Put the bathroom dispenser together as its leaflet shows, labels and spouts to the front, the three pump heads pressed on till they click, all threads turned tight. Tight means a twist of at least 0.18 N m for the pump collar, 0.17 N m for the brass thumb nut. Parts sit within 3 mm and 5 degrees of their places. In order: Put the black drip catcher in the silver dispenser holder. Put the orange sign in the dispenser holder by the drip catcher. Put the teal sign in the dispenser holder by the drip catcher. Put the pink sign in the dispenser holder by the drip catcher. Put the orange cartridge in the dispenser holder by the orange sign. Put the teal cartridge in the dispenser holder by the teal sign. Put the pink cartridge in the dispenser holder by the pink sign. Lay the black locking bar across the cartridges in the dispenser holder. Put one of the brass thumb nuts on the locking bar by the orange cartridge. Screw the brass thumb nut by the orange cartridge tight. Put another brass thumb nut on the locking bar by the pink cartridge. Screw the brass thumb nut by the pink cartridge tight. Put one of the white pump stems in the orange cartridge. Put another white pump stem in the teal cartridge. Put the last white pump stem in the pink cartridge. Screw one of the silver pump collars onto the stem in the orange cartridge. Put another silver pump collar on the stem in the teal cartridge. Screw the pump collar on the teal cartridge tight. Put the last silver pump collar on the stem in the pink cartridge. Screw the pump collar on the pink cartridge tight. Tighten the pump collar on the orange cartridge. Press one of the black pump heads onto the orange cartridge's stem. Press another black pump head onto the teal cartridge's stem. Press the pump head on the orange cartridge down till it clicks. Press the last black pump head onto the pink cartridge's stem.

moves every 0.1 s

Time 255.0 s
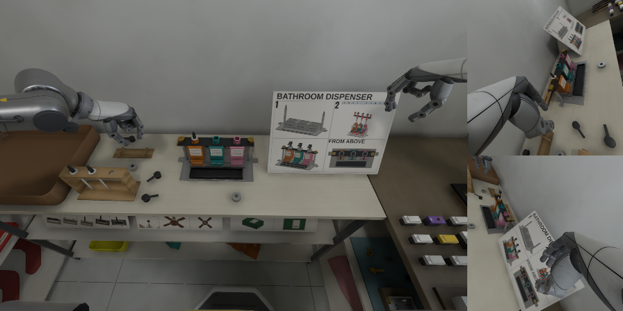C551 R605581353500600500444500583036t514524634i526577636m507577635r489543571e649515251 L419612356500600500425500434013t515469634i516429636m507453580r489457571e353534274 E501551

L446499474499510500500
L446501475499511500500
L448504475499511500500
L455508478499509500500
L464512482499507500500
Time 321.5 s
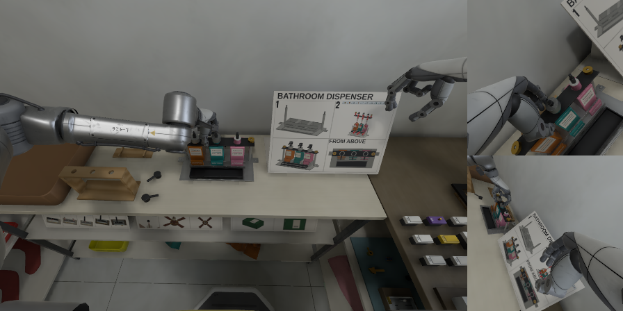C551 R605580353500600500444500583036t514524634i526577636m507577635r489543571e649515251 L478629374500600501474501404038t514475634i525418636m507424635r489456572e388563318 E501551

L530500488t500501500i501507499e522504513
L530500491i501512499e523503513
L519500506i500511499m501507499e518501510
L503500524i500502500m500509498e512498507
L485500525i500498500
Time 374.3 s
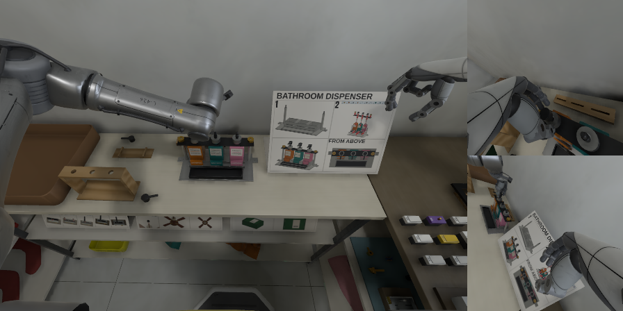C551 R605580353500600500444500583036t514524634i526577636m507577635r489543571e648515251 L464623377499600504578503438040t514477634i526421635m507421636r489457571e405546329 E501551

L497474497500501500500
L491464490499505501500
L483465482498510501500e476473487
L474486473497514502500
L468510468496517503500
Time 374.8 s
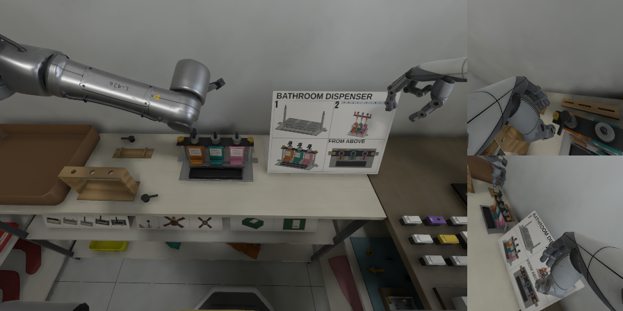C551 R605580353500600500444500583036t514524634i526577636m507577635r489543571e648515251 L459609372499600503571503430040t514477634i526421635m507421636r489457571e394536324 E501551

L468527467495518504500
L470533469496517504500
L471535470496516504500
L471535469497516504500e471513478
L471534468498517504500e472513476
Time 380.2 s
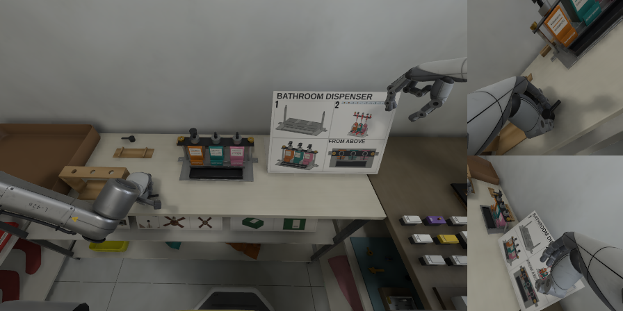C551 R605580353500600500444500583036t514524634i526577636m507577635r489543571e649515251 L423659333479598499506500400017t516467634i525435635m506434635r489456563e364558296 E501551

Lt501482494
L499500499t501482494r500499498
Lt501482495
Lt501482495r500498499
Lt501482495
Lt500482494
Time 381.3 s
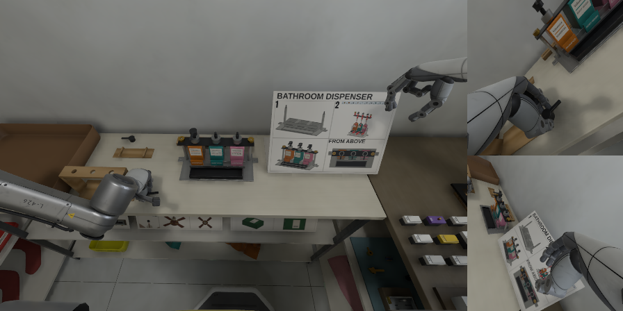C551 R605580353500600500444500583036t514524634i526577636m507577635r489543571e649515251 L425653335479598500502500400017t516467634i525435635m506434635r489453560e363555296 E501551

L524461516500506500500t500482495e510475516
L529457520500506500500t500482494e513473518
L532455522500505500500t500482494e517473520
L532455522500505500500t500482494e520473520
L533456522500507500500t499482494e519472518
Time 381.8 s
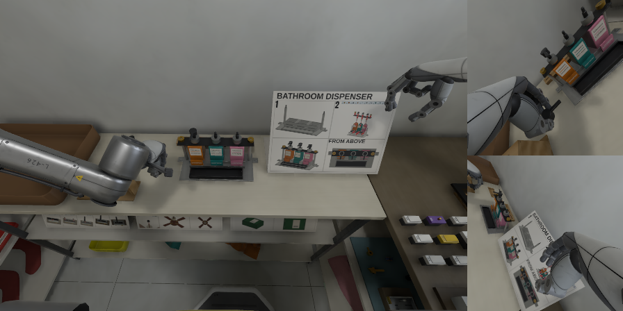C551 R605581353500600500444500583036t514524634i526577636m507577635r489543571e649515251 L439633344480598502493500400017t516467634i525435635m506434635r489453560e370540305 E501551

L533455522500509500500t499482494e520469516
L533455522500513500500t499482494e519468512
L532455522500517500500t499482494m500508497e516468507
L531456522500520500500t499482494e512469503
L531456522501524499500t499482494e511470500
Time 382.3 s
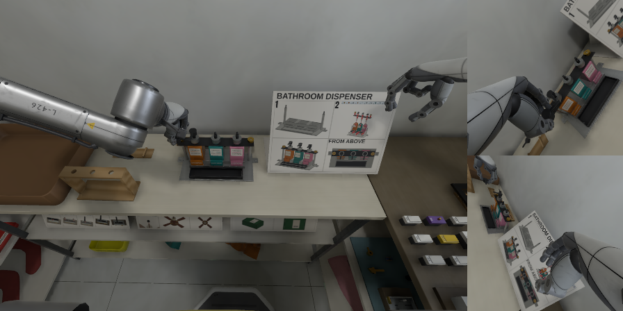C551 R605581353500600500444500583036t514524634i526577636m507577635r489543571e649515251 L458607358480598507466499406017t516467634i525435635m506434635r489453560e379523310 E501551

L531457521500528499500t499482494
L530461521500531499500t499482494
L527471520500533499500t499482494
L524485517500534499500t499482494
L520502515500535498500t499482494e519486508
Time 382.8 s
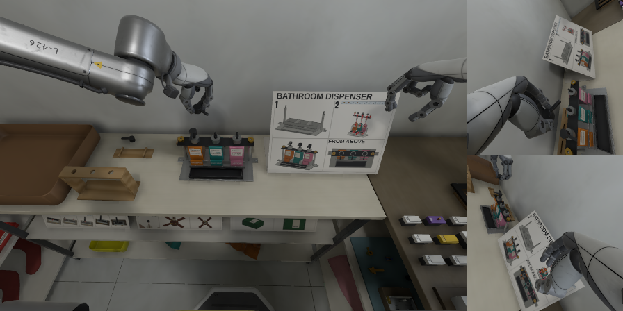C551 R605581353500600500444500583036t514524634i526577636m507577635r489543571e649515251 L473591369486598515424499435017t516467634i525435635m506434635r489453560e386509310 E501551

L516517513500534498500t498482494e528485513
L511527510500530499500t498482494e532489516
L507532508501526499500t498482494e523509519
L505535506501523499500t498482494e505538520
L503538503500522500500t498482494
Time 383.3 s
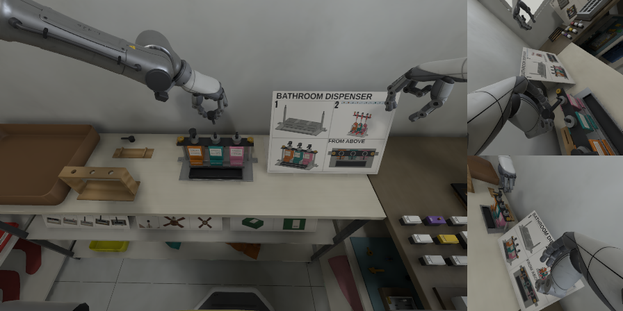C551 R605581353500600500444500583036t514524634i526577636m507577635r489543571e648515251 L482604376499598520401501490017t516467634i525435635m506434635r489453560e396512318 E501551

L502538500500520500500t498482494
L501529499500514499500t498482494
L501518499500509500500t498482495
L500507498t498483495
L499501498t498482494
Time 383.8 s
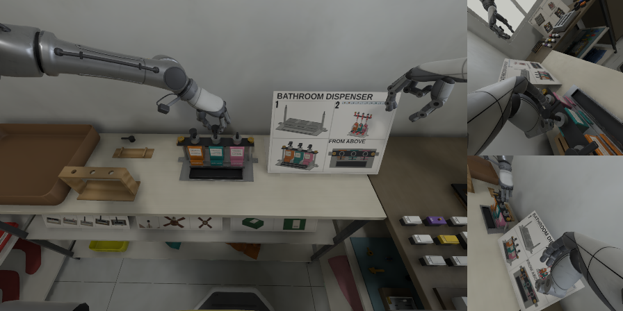C551 R605581353500600500444500583036t514524634i526577636m507577635r489543571e649515250 L483618376503598519401501513017t516467634i525435635m506434635r489453560e395530323 E501551

Lt498482494
Lt498482494
Lt497482494
Lt497482494m500509496
L500500499t499473490i498515495m500513495
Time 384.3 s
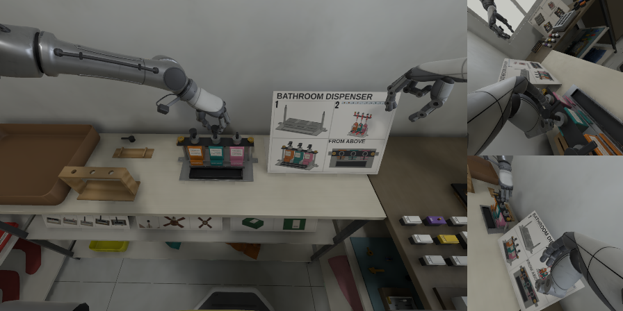C551 R605581353500600500444500583036t514524634i526577636m507577635r489543571e649515251 L483618376503598519401501513017t516467634i525435635m507434635r489453560e395530323 E501551

L500501498t499472489i498515494m499513494
L499501498500501500500t499471489i497516494m499514494
L499501499t499471489
L499502499t499471489m500515494
L499503499t499471489m500514494
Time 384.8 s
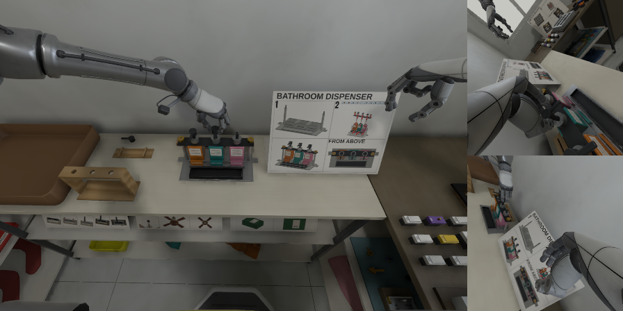C551 R605581353500600500444500583036t514524634i526577636m507577635r489543571e649515251 L483619376503598519401501514016t516467634i526436635m506435635r489453560e395532323 E501551

L499504499t499471489
L499505499t499471489e503503502
L499506499t499471489e503504502
L498507499t499471489e503504502
L498508499t499471489
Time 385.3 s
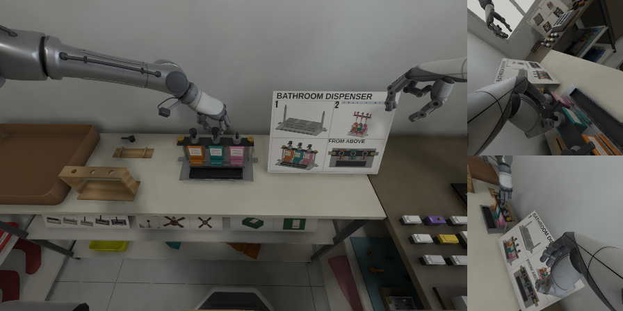C551 R605580353500600500444500583036t514524634i526577636m507577635r489543571e649515251 L483621377504598520401501514016t516467634i526436635m507435635r489453560e396532324 E501551

L499509499500500500500t499471489
L498511499t499471488
L498512500t499470488
L498511500t499471488
L498510499t503470488
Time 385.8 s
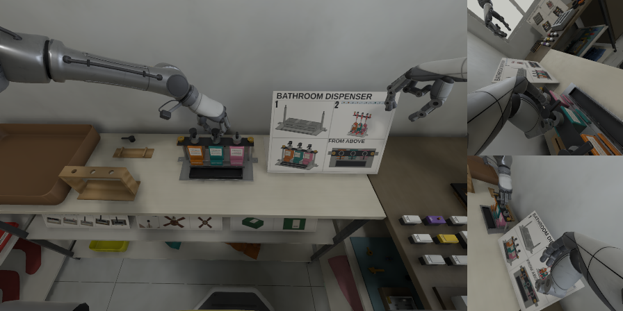C551 R605580353500600500444500583036t514524634i526577636m507577635r489543571e649515252 L483623377504598520401501514015t516467633i525436635m507436634r489453560e396533325 E501551

L498510499t503470488
L498507499t503470488
L498504498t503470489
L498501498t503470489
L498499498t503470488
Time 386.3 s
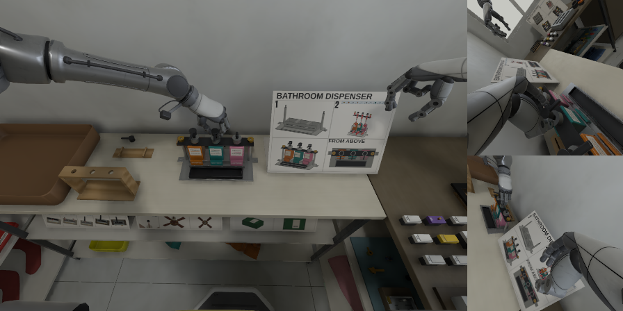C551 R605580353500600500444500583036t514524634i526577636m507577635r489543571e649515251 L483623377504598520401501514014t516466634i525436635m507437634r489453560e396533324 E501551

L499498498t503470488
Lt503471489m498513494
Lt503473490i498514495m498512494
Lt502479493i498511496m499509496
Lt502479493m500508496
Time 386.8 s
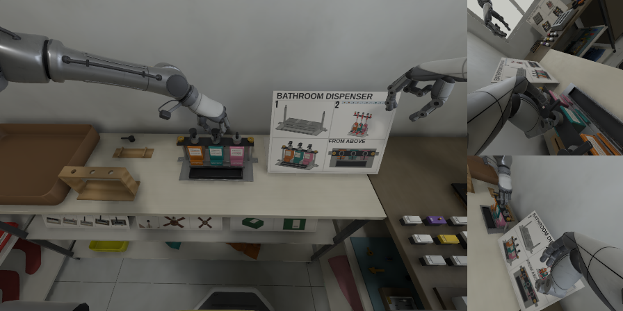C551 R605580353500600500444500583036t514524634i526577636m507577635r489543571e649515251 L483623376503598519401501514014t516466634i526436635m506437634r489453560e396533324 E501551

L499499499t502479493
Lt501483495i499509497m500507497
Lt500493499i500504499m500503499
Lt500501500i500499500m500499500
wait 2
Lt500500499i500499500m500499500
Lt500502500i500498500m500498500
Lt499506500i500492500m500492500r500501503
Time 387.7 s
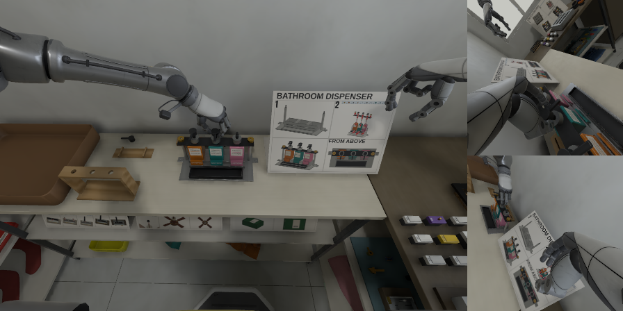C551 R605580353500600500444500583036t514524634i526577636m507577635r489543571e649515251 L483623376503598519401501514020t515469634i526433636m506434635r489453560e396533324 E501551

Lt499508500i500490500m500489500r500501505
Lt499507500i500491500m500490500r500501506
Lm501494500r500501506
Lt500501500r500502505
Lr500502504
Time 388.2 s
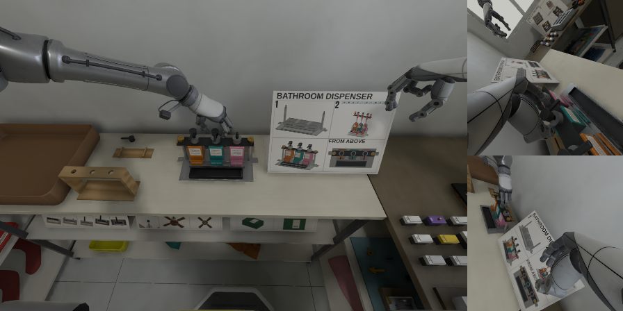C551 R605580353500600500444500583036t514524634i526577636m507577635r489543571e649515251 L483623376503598519401501514040t514478634i526422636m507421635r489455569e396533324 E501551

hold
hold
L499487499
L496475499499499500500
L482472500495496501500e491488493
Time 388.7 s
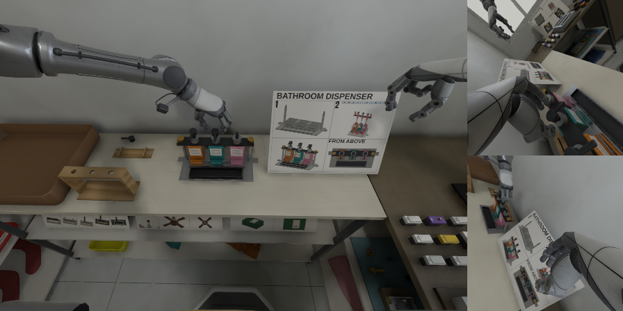C551 R605580353500600500444500583036t514524634i526577636m507577635r489543571e649515250 L483618376503598519401501513040t514477634i526422636m507421635r489457571e395531323 E501551

L467477501491492501500e485493490
L461486503489491501500e484500490
L462497503488492501500e488505493
L473505502491494501500
L485509500495496501500
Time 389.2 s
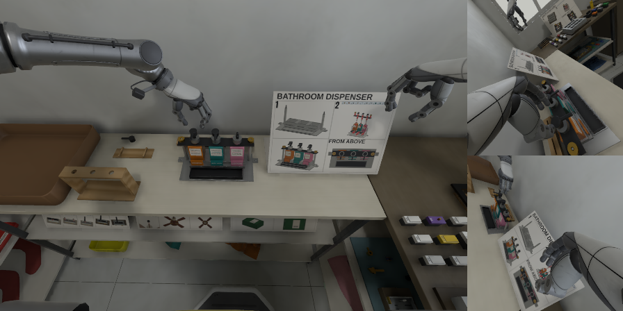C551 R605581353500600500444500583036t514524634i526577636m507577635r489543571e649515251 L466614377500600501400500499040t514477634i526422636m507421635r489457571e388530318 E501551

L493506499
L497502499499499500500
hold
hold
L499505499
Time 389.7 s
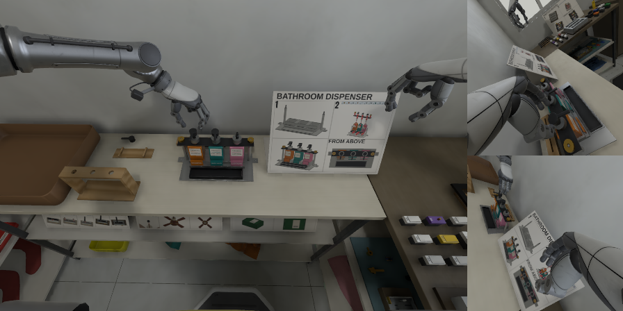C551 R605581353500600500444500583036t514524634i526577636m507577635r489543571e649515251 L464615377500600500400500498040t514477634i526422636m507421635r489457571e387531318 E501551

L499512499
L499514499
L500512499
L500509498
L499506498
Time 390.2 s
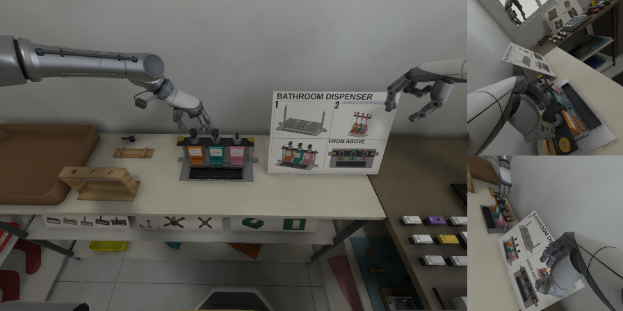C551 R605581353500600500444500583036t514524634i526577636m507577635r489543571e649515251 L464622377500600499400500498040t514477634i526422636m507421635r489457571e387535319 E501551

L499503499
hold
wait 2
Lt500497501i500504500m500503501
Lt501496501i500506500m500505501
Lt501496500m500505500
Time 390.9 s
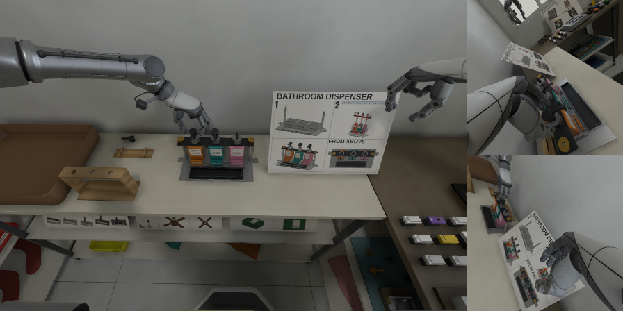C551 R605581353500600500444500583036t514524634i526577636m507577635r489543571e649515251 L464622377500600500400500498035t514475634i526425636m507424636r489457571e387536319 E501551

Lt501495500i500506500m500506500
Lt501495500i500506500m500506500
Lt501496500i500506500m500506500
Lt501496500i500506500m500506500
Lt500500499i500506500m500506500
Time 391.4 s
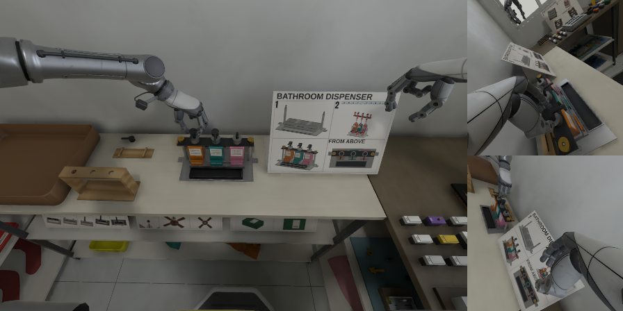C551 R605581353500600500444500583036t514524634i526577636m507577635r489543571e649515251 L464622377500600500400500498020t515470635i526433636m507433636r489457571e387536319 E501551

Li500501500m500506500
Lt500497500i499503499m500502499
Lt501488498i499506498m499504498r500500499
Lt502481495i498509497m499507496r500500497
Lt502482495i498509497
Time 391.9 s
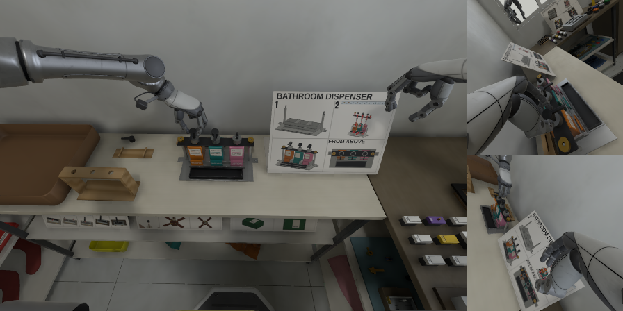C551 R605581353500600500444500583036t514524634i526577636m507577635r489543571e649515251 L464622377500600500400500498017t515468634i526435636m506436636r489457570e387536319 E501551

Lt502483495i498510496m500508496r500500497
Lt501483496i498511497r500500497
Lt501483495r500500497
Lt501483495m500507497r500500497
Lt501483495r500499497
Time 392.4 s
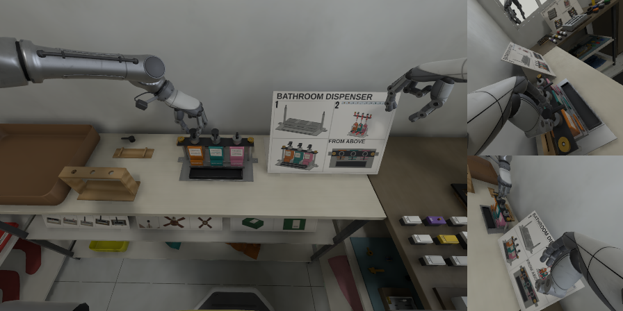C551 R605581353500600500444500583036t514524634i526577636m507577635r489543571e649515251 L464622377500600500400500498016t515468634i526435636m507437635r489457565e387536319 E501551

Lt501483495r500499497
L499498498t501483495
Lt501483495r500499498
Lt501483495
Lt501483495r500499499
Lt501483495r499498499
Lt501483495
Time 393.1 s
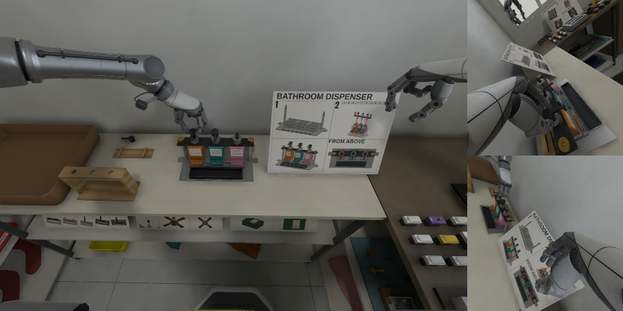C551 R605581353500600500444500583036t514524634i526577636m507577635r489543571e649515250 L464622377500600500400500498016t515468634i526435636m507436635r489454561e387535319 E501551

L499498498500496500500t501483495
L499498498500492500500t501483495e501491499
Lt501482495i498511496
L499498498501498500500t501480493i498512495m499509496
Lt501482495i498511496m499508497
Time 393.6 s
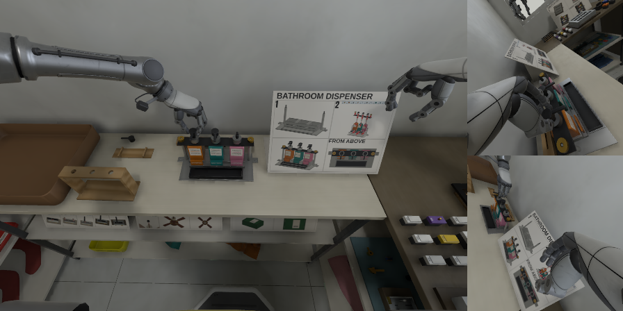C551 R605580353500600500444500583036t514524634i526577636m507577635r489543571e649515250 L464622377500600500400500490016t516468634i526436636m507436635r488453560e387532318 E501551

Lt501480494i497512496
L499498499t501480494
L499498499500497500500t501480494m500508496
L499498499500495500500t501480494
L499498498500496500500t501479493i498513495m500509496
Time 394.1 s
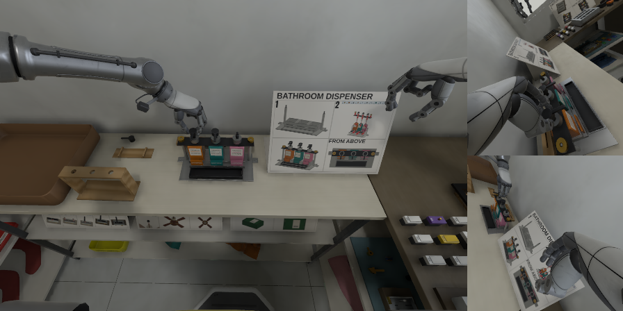C551 R605580353500600500444500583036t514524634i526577636m507577635r489543571e649515250 L464622377500600500401500487016t516468634i526435636m507437635r488453560e387531318 E501551

Lt501479493
Lt500482495i498511496m500507497
Lt501480494i497512496m500508497
Lt500487497i498508498m500505498
Lt500496499i499503499m500502499
Lt500501500i500500499m500500499
hold
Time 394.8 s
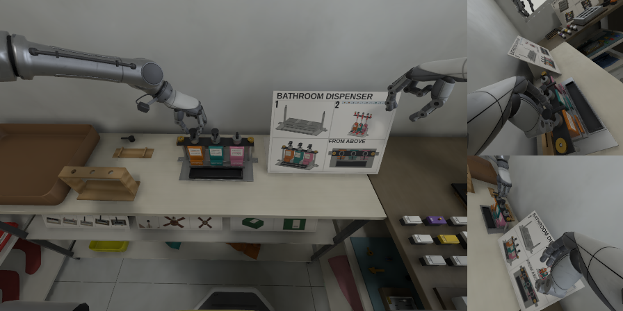C551 R605580353500600500444500583036t514524634i526577636m507577635r489543571e649515250 L464622377500600500401500485019t515469635i527434636m507435636r488453560e387531318 E501551

L499499499i500499500m500500499
Lt500500499m500499500
Lt500502500i500497500m500497500
Lt499506500i500492500m499491500r500502503
Lt499509500i499490500m500488500r500501505
Li499491500m500490500r501501506
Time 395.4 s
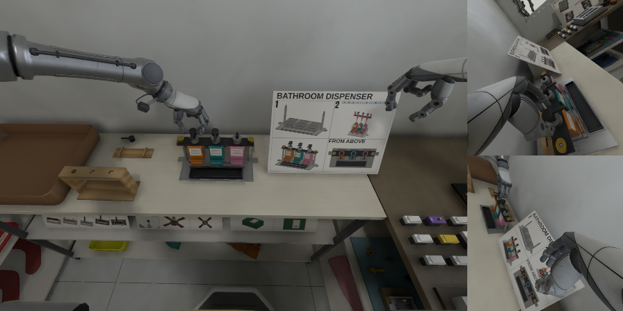C551 R605580353500600500444500583036t514524634i526577636m507577635r489543571e649515251 L464622377500600500401500485037t514477634i526424636m507424635r488454564e387531318 E501551

Lt499503500r501501506
Li500498499r500501505
Lt500499500r500502504
hold
Lt500499500
Lr500500501
hold
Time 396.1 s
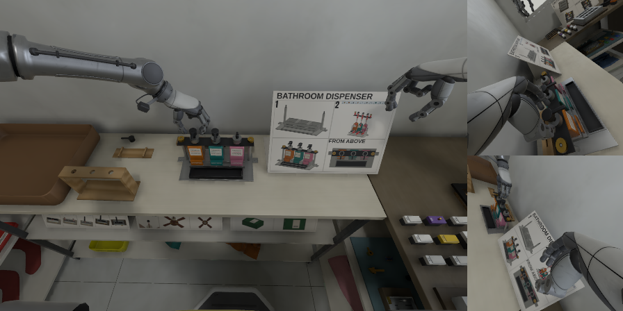C551 R605580353500600500444500583036t514524634i526577636m507577635r489543571e649515251 L464622377500600500401500485040t514477634i526421635m507421635r489457571e387531318 E501551

L499497498
L498486498
L495474498500499500500
L483464495500497500500e488481487
L469460492500496500500e479477477
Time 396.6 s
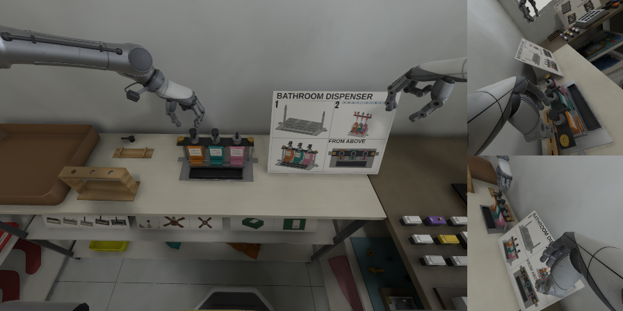C551 R605581353500600500444500583036t514524634i526577636m507577635r489543571e649515250 L459610376500600500402500482040t514477634i526421635m507421635r489457571e383525314 E501551

L460460490500496499500
L455464489500496500500
L453467489499495500500
L453468489499493500500e478486468
L453468489499489500500
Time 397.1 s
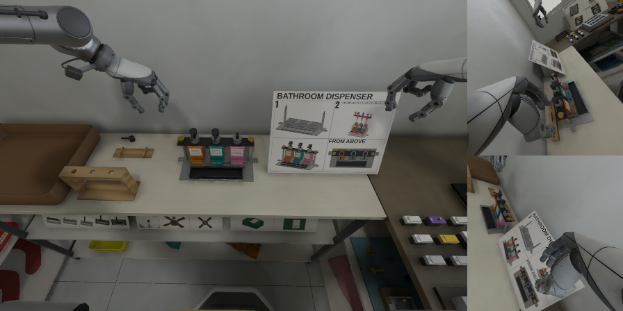C551 R605580353500600500444500583036t514524634i526577636m507577635r489543571e649515251 L436592371500600501404501472040t514477634i526421635m507421635r489457571e369516296 E501551

L454467489499485500500
L453468488499481500500
L454469489500478501500
L456472489500474501500
L461476491499470500500
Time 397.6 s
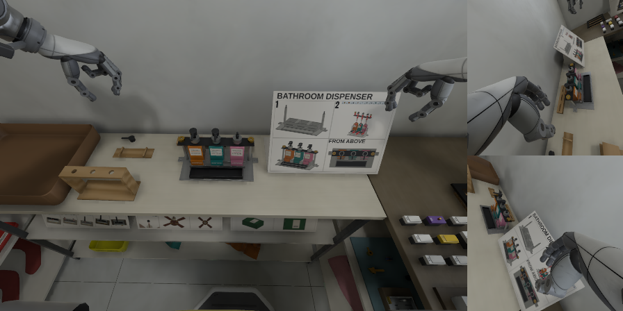C551 R605580353500600500444500583036t514524634i526577636m507577635r489543571e649515251 L412576365500600500424500435040t514477634i526421635m507421635r489457571e358511273 E501551

L471484493499472500500
L482491496500476500500
L490497497500482501500
L495499498500489501500
L498500498501495500500
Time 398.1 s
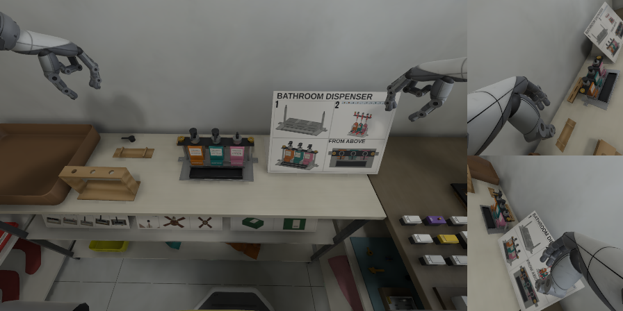C551 R605580353500600500444500583036t514524634i526577636m507577635r489543571e649515251 L404572364500600500450500413040t514477634i526421635m507421635r489457571e355512262 E501551

L500500499501498500500
hold
hold
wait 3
L500500498
hold
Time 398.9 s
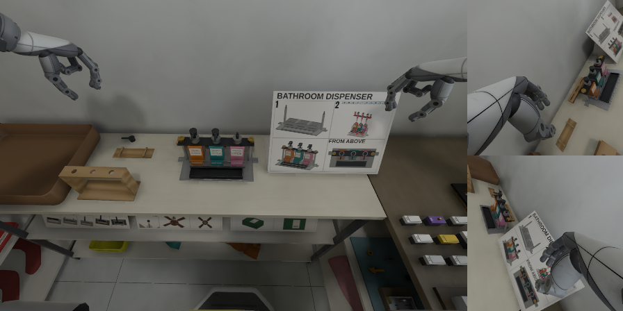C551 R605580353500600500444500583036t514524634i526577636m507577635r489543571e649515251 L404573364500600500451500413040t514477634i526421635m507421635r489457571e354512262 E501551

hold
L500499499
hold
B501502500
B502510500
B504521499
B506532499
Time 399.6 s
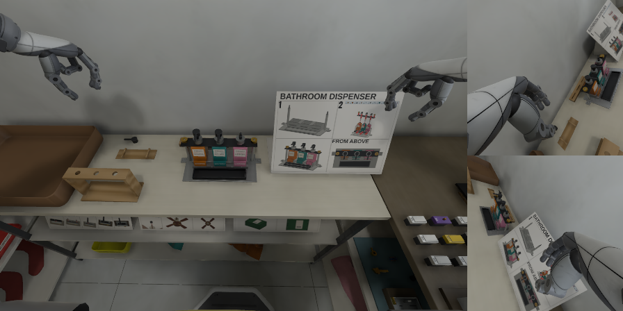C551 R605581354499600500444500583036t514524634i526577636m507577635r489543571e647515252 L404572364499600501451500413040t514477634i526421635m507421635r489457571e352512262 E501551

B508542500
B510551500
B512558499
B512562498
B513565499
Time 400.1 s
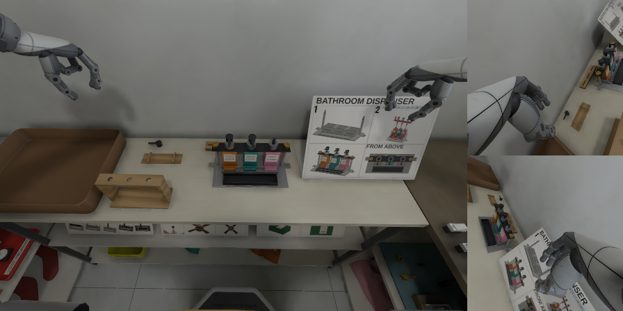C551 R605580353500600500444500583036t514524634i526577636m507577635r489543571e652515251 L404573364500600500451500413040t514477634i526421635m507421635r489457571e358512261 E501551

B513566499
B513564499
B512560499
B511556499
B509548499
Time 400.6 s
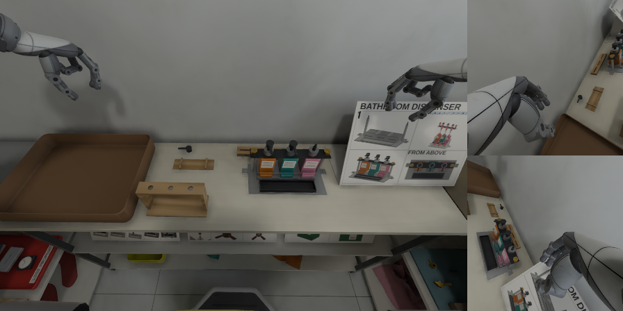C551 R605580353500600500444501583036t514524634i526577636m507577635r489543571e653515251 L405573364500600500451500413040t514477634i526421635m507421635r489457571e358512261 E501551

B508539499
B506529500
B503518500
hold
hold
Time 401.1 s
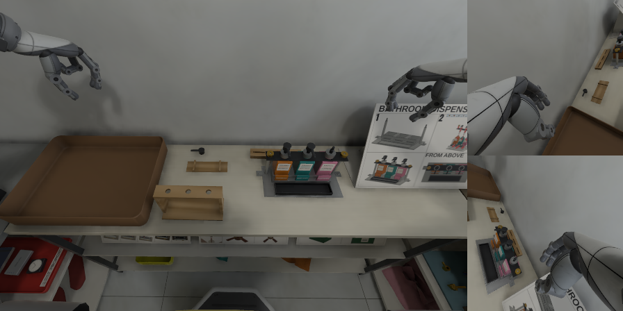C551 R606580353500600500444500583036t514524634i526577636m507577635r489543571e650515251 L405573364500600500451500413040t514477634i526421635m507421635r489457571e356512262 E501551

hold
hold
hold
hold
hold
